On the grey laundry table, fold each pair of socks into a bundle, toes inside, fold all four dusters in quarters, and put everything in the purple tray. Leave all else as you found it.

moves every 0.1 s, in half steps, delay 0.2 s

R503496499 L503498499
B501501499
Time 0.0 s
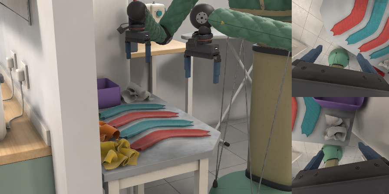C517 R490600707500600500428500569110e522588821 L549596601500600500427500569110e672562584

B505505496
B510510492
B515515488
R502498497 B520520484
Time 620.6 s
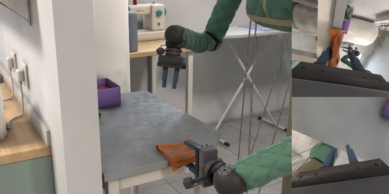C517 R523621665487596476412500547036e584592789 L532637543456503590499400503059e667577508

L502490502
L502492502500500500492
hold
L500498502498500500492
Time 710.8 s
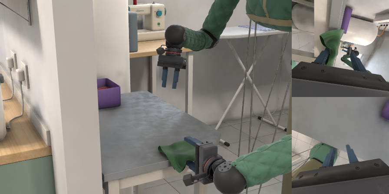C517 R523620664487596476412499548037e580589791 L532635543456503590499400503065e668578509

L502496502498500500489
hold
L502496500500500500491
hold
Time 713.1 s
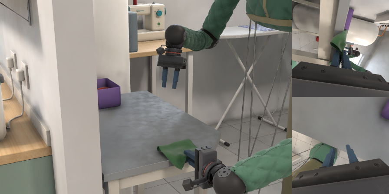C517 R523620664487596476412499548037e580589791 L532639544456503590499400503008e667580511

L502492500
L502494500
L504496496
L506496494
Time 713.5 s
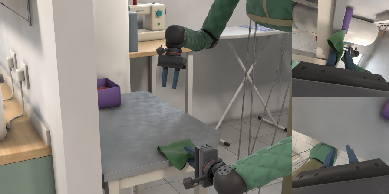C517 R523620664486596476412499548037e580589791 L532638543456503590499400503024e668579510

L506496492
L506496492
L506496492
L506496492
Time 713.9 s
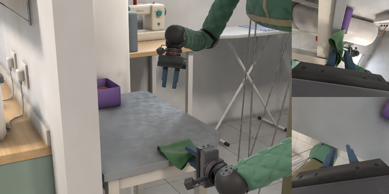C517 R523620664487596476412499548037e580589791 L533637542456503590499400503024e668579510

L506498494
L504498496
hold
hold
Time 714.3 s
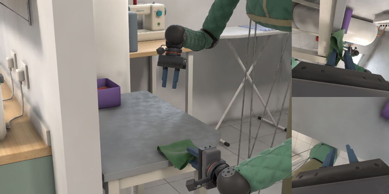C517 R523620664486596476412499548037e580589791 L534637539456503590499400503024e669578510

hold
L502500502498500500518e492498498
L502504502498500500536e490500498
L502508502e490504502
L502510502500500500535
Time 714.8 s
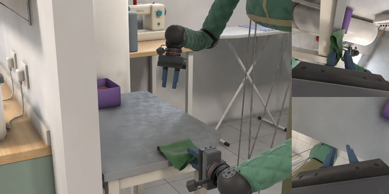C517 R523620664487596476412499548037e580589791 L534637539456503590499400503024e669578509

L500508500
L500508502500500500518
L502506502
L502504502
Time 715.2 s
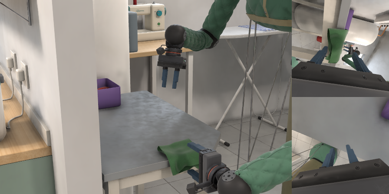C517 R523620664486596476412499548037e580589791 L534640539456504590499400503078e668578510

L500500506
L496498512
L491498520
L489498526
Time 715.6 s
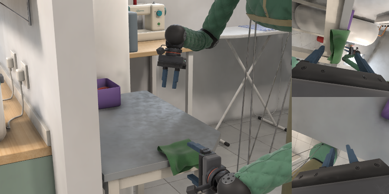C517 R523620664486596476412499548037e580589791 L534642539456503590499400503096e667579510

L489496528
L489496528
L491496522
L495496516
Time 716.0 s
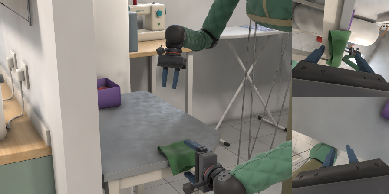C517 R523620664487596476412499548037e580589791 L531642544456503590499400503096e666581512

L500492508
L504488500
L506482494e500490490
L506480492e500488488
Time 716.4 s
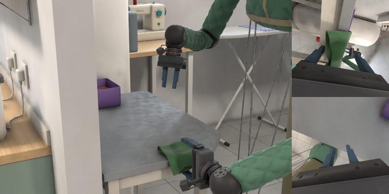C517 R523620664487596476412499548037e580589791 L530641547456503590499400503096e666582513

L506480490e500490490
L506482490e500494492
L506482492e500494494
L506484492500500502494e500494494
